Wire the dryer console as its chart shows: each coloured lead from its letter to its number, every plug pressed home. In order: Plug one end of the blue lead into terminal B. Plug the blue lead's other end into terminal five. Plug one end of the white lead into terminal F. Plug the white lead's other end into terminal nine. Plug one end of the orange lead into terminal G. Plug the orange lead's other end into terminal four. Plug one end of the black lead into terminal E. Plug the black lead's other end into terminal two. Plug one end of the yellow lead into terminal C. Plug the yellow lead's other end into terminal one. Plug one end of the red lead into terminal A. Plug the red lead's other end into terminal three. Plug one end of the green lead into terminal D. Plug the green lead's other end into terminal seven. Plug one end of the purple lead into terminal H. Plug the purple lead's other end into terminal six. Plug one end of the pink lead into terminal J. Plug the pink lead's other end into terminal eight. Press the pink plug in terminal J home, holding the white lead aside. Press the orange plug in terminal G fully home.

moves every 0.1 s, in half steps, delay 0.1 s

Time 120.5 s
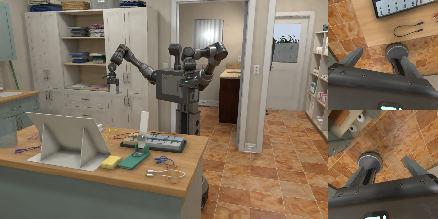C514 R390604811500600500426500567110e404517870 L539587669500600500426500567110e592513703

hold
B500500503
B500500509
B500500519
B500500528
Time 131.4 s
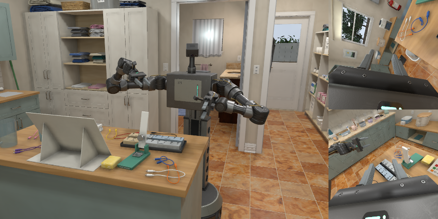C514 R472564665557542429422500437050e402578749 L553596609465522409500597524050e646606639

R598502420520470520500e562404388 L416542487504510413500e357518473
R599504422520468522500e575398397 L419556470508514409500
R589500433518472521500e580402413 L419560459511520410500
R571498447514478518500e575422432 L421562458514524413500
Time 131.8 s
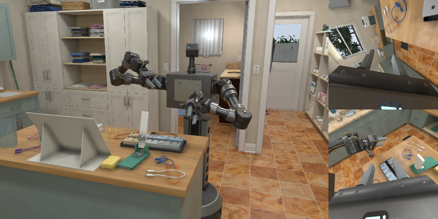C514 R492565649563560450438500422050e414559727 L536606605479544413558577525050e618611634

R547498467507486512500e557444456 L420564456518530416500
R522500481502494505500e530466483 L419564455520534421500
R506500493501498502500 L426568456522536429500
L434572463522536440500
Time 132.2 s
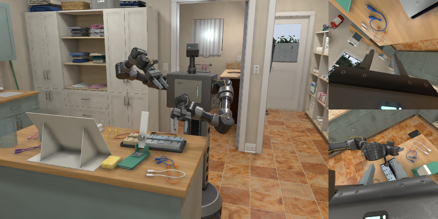C514 R501565643562567459445500417050e426547718 L519619595493565424595528515050e592620639

L453572472517528460500
L475568483511518476500
L492550491504510489500
R502500499 L498530496
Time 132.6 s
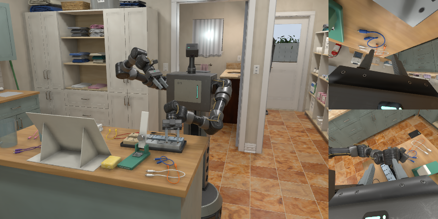C514 R501564643562567459445500416050e427546718 L510633590500575433600500500050e577625647

L499512498
hold
L502500499500500500500
hold
L502500499500500500465
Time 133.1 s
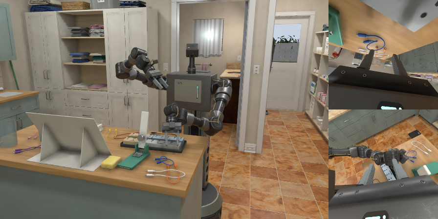C514 R501565643562567459445500416050e427546718 L510636590499574433600500499050e577627648

L499506494
L500514485
L500530470
L502546454
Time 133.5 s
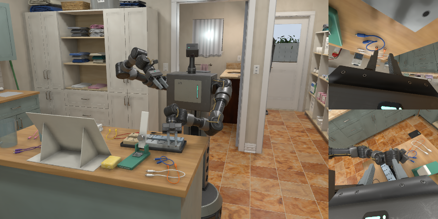C514 R501565643562567459445500416050e427546718 L510637588499574433600500499022e577628648

L500552450
L501550456
L501540473
L502532488
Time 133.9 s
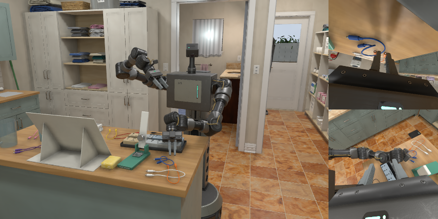C514 R501565643562567459445500416050e427546718 L510647579500575434600500499015e576630650

L500522496
L500514500
hold
hold
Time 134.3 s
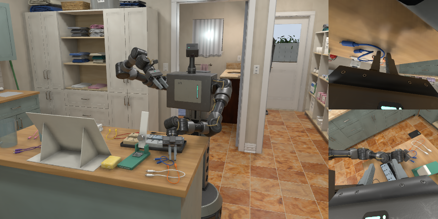C514 R501565643562567459445500416050e427546718 L511652577499574433600500499015e576631651

L500500500500500500496
hold
L500500500500500500496
L500500500500500500497
hold
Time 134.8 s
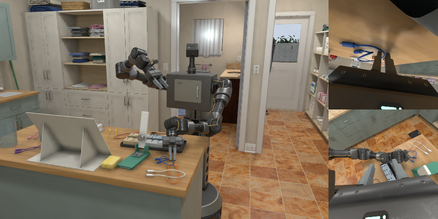C514 R501565643562567459445500416050e427546718 L511653577499574433600500499011e576631651

hold
L500500500500500500497
hold
hold
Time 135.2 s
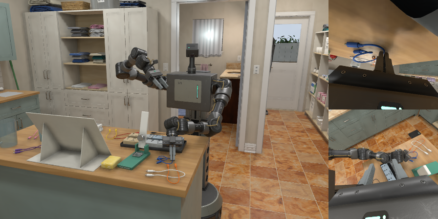C514 R501565643562567459445500416050e427546718 L511653577499574433600500499002e576631651

hold
hold
L500494500
L500484500
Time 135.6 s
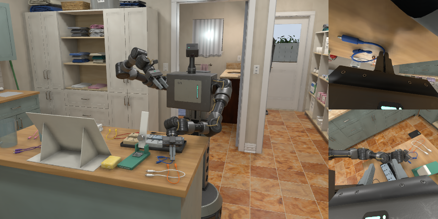C514 R501565643562567459445500416050e427546718 L510653577499574433600500499002e576631651

L497458499497502499500
L495434498491508500500
L486406497479518502500
L478388494467528505500
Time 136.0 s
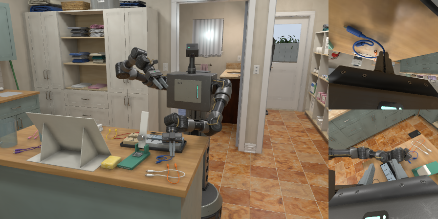C514 R501565643562567459445500416050e427546718 L510645577498573431600500496002e576629649

L466376491456538508500e534488479
L459374492448546512500
L454374494447550519500
L455378498449550522500
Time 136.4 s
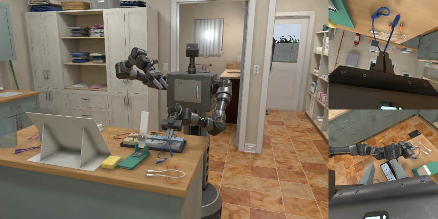C514 R501565643562567459445500416050e427546718 L503620575475549417596500471002e583626645

L461390502454544524500
L470412502464536522500
L481442502477524517500e510506502
L489470500489512509500
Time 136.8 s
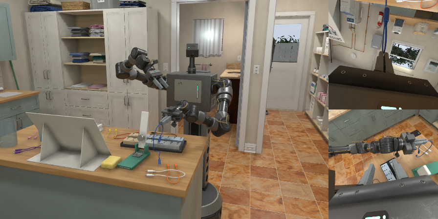C514 R501565643562567459445500416050e427546718 L495597575444516419582500443002e589628644

L494490501495506504500
hold
L502500499
hold
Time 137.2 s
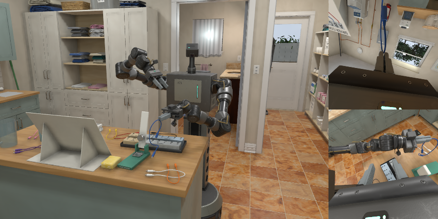C514 R500565643562567459445500416050e426546718 L494593575438509422579500438002e589628645

hold
hold
R501506502500500500504 L500498500
R501516502 L500494500
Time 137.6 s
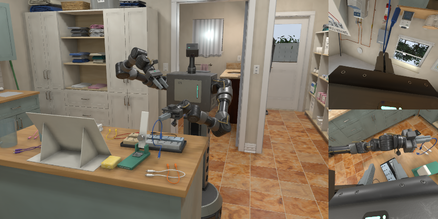C514 R501565643562567459445500416050e426546718 L494593575438509422579500438002e589628645

R500542500 L500488500
R500566500 L498484501
R500578500 L498478501
R500576500 L500472500
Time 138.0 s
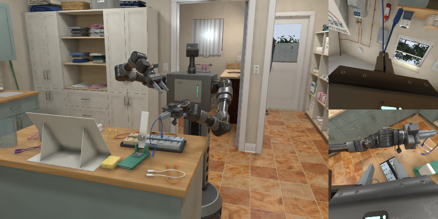C514 R501573643562567459445500417054e424552717 L494591575438509422579500438002e589627644

R501554502 L503466501
R503528501 L503462501
L501456502498502501500
R501502502 L500458504498506501500e486488497
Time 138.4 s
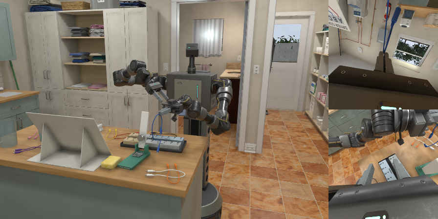C514 R501584643562567459445500416054e422560717 L494585575438509422579500438002e587624642

L501462508497510503500
L503466516497516503500
L509470525495522504500
L515474535495526504500
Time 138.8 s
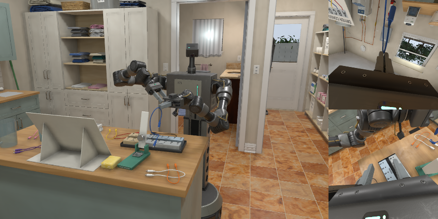C514 R501585643562567459445500416054e422560717 L494577577433506426574500433002e585622642

L522480549496532506500
L527482562494538507500
L535484574495544509500
L540482583497548508500e554502489
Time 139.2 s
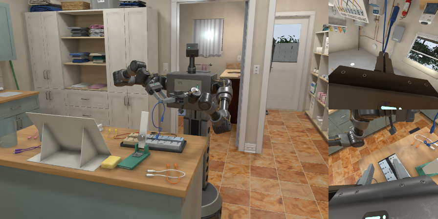C514 R501585643562567459445500416054e422560717 L498572587418501442558500418002e591624642

L548474590497552508500e555492487
L552464593497552508500e556484484
L556454593499550507500e553474481
L557444591499550507500e543466479
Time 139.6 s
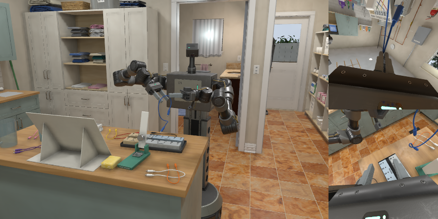C514 R501584643562567459445500416054e422560717 L507567605404494473527500404002e602623639

R500500500 L552440580499544507500e531464480
L547440569501538506500e525464483
L542442556500532504500e525460483
L535446541500528504500e530458483
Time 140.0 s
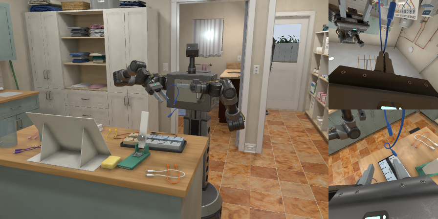C514 R501585643562567459445500416054e422560717 L518555621401490503497500400002e609616636

L529450531500522504500e524462485
L521458523500518504500
L513470516502512504500
L508482508501506502500
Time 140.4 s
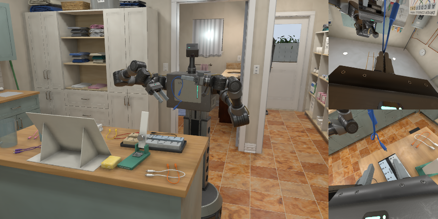C514 R501585643562567459445500416054e422560717 L525545629403487519480500402002e614609633

L504492505
L501496502500502500500
hold
hold
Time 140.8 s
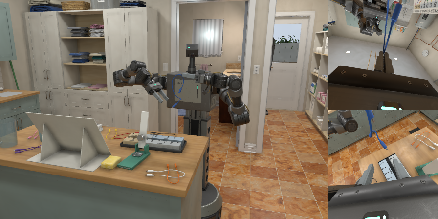C514 R501585643562567459445500416054e422560717 L526543630404486522477500403002e614607632

L500500500
hold
hold
hold
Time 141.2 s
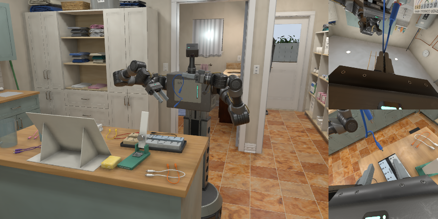C514 R501585643562567459445500416054e422560717 L526543630404486523477500403002e614607632

hold
hold
hold
hold
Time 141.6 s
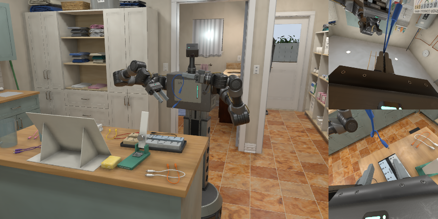C514 R501585643562567459445500416054e422560717 L526543630404486523477500403002e614607632

hold
hold
hold
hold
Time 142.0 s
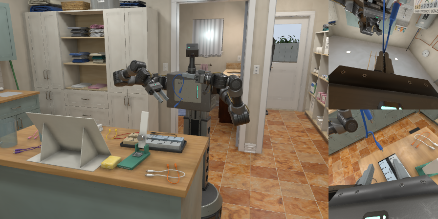C514 R501585643562567459445500416054e422560717 L526543630404486523477500403002e614607632

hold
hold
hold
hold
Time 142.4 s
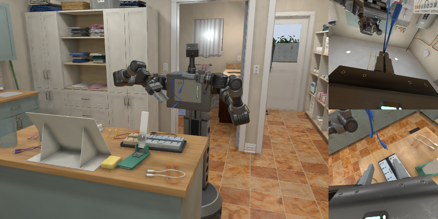C514 R501585643562567459445500416054e422560717 L526543630404486523477500403002e614607632

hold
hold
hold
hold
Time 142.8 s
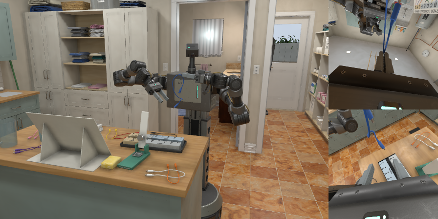C514 R501585643562567459445500416054e422560717 L526543630404486523477500403002e614607632

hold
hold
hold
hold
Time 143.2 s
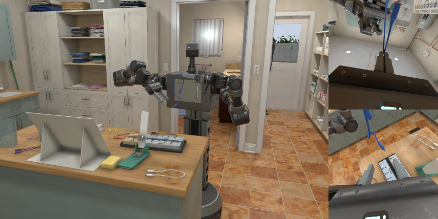C514 R501585643562567459445500416054e422560717 L526543630404486523477500403002e614607632

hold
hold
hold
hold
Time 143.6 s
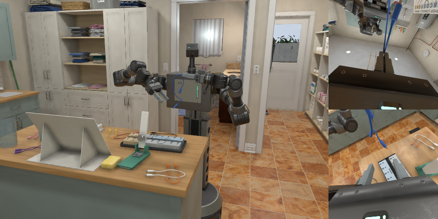C514 R501585643562567459445500416054e422560717 L526543630404486523477500403002e614607632

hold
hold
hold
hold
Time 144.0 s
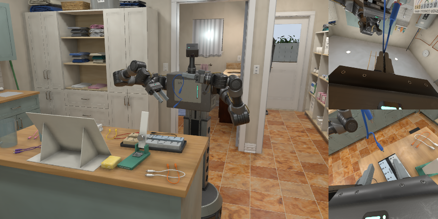C514 R501585643562567459445500416054e422560717 L526543630404486523477500403002e614607632

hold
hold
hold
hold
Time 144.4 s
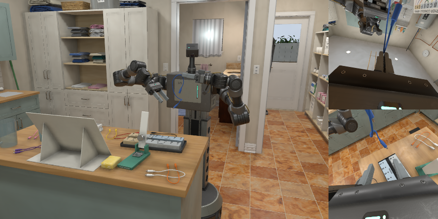C514 R501585643562567459445500416054e422560717 L526543630404486523477500403002e614607632

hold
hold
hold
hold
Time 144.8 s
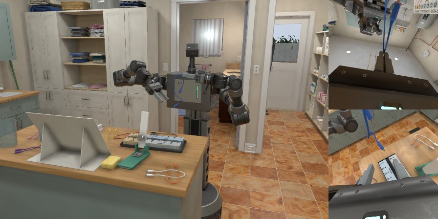C514 R501585643562567459445500416054e422560717 L526543630404486523477500403002e614607632

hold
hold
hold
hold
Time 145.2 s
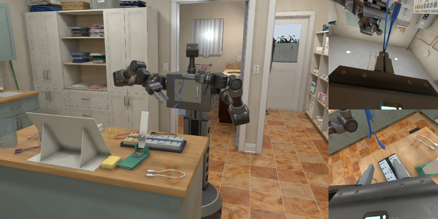C514 R501585643562567459445500416054e422560717 L526543630404486523477500403002e614607632

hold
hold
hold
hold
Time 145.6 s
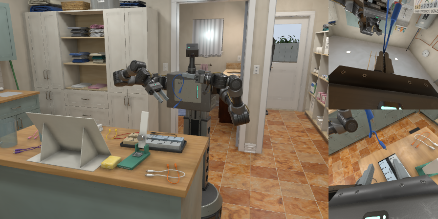C514 R501585643562567459445500416054e422560717 L526543630404486523477500403002e614607632

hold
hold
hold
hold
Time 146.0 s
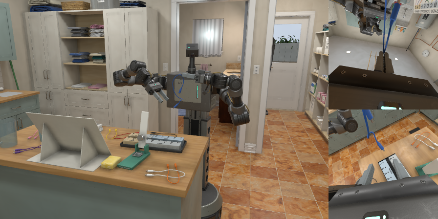C514 R501585643562567459445500416054e422560717 L526543630404486523477500403002e614607632

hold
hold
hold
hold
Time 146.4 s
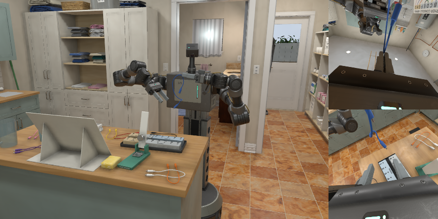C514 R501585643562567459445500416054e422560717 L526543630404486523477500403002e614607632

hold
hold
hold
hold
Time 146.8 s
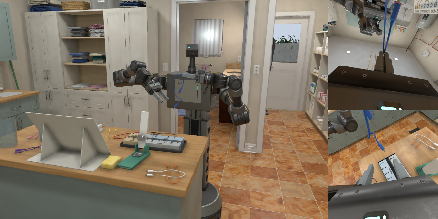C514 R501585643562567459445500416054e422560717 L526543630404486523477500403002e614607632

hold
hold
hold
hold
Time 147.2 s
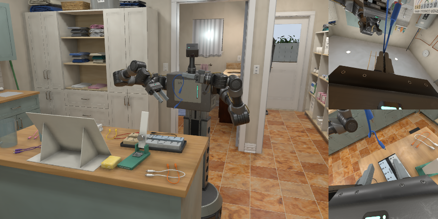C514 R501585643562567459445500416054e422560717 L526543630404486523477500403002e614607632

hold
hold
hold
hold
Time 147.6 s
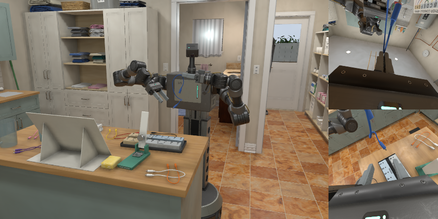C514 R501585643562567459445500416054e422560717 L526543630404486523477500403002e614607632

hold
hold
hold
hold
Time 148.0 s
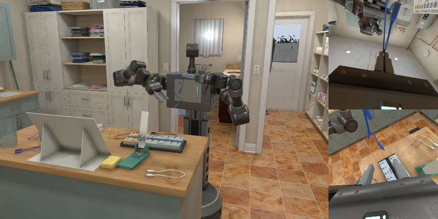C514 R501585643562567459445500416054e422560717 L526543630404486523477500403002e614607632

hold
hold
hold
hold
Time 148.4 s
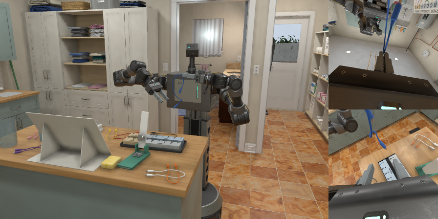C514 R501585643562567459445500416054e422560717 L526543630404486523477500403002e614607632

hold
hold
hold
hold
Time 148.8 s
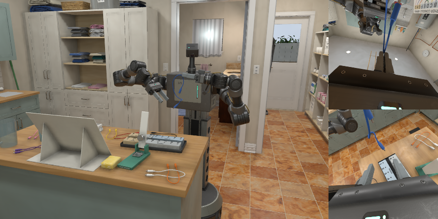C514 R501585643562567459445500416054e422560717 L526543630404486523477500403002e614607632

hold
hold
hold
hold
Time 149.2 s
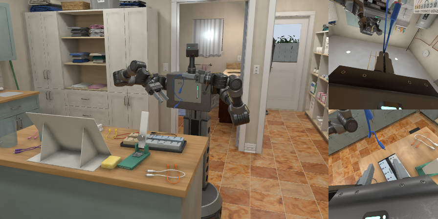C514 R501585643562567459445500416054e422560717 L526543630404486523477500403002e614607632

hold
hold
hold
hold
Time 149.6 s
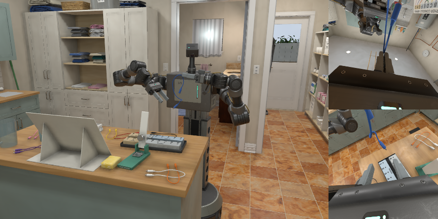C514 R501585643562567459445500416054e422560717 L526543630404486523477500403002e614607632

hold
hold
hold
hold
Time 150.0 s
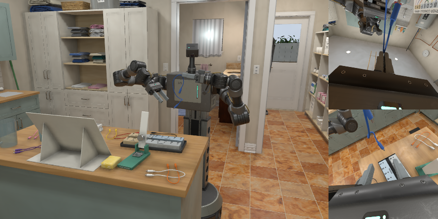C514 R501585643562567459445500416054e422560717 L526543630404486523477500403002e614607632

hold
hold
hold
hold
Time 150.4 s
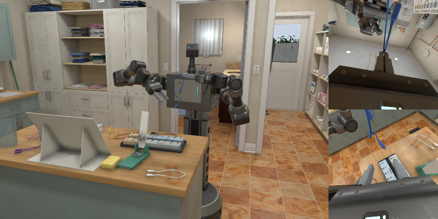C514 R501585643562567459445500416054e422560717 L526543630404486523477500403002e614607632

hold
R496498502498500501500 L498500501
R493496503495504502500 L495500502500498500500
R480492509488510507500 L485500506500494500500
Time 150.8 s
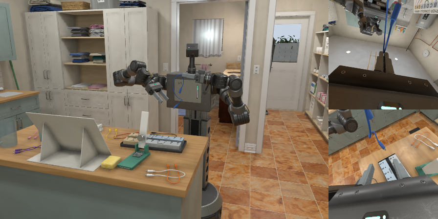C514 R501585643562567459445499416054e422560717 L526543630404486523477500403002e614607632

R466490517480514513500 L474498509500492500500
R449484524472520521500 L456498515500486500500
R440480526470526526500 L441498519500482500500
R436478528470528531500e480460548 L427498523500476500500
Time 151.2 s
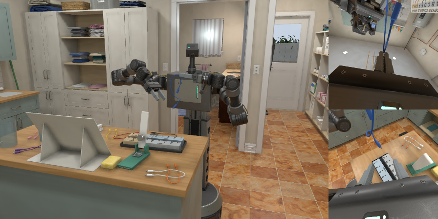C514 R494583645551565444438483424054e417559724 L520543631402486516483500401002e610608632

R437482530474528535500e488450542 L419500524500472500500
R444484527480524535500e499440533 L415500526501472502500
R455486522486520528500e508438527 L417500525500472500500
R471490513493514518500e509448520 L423500523500474500500
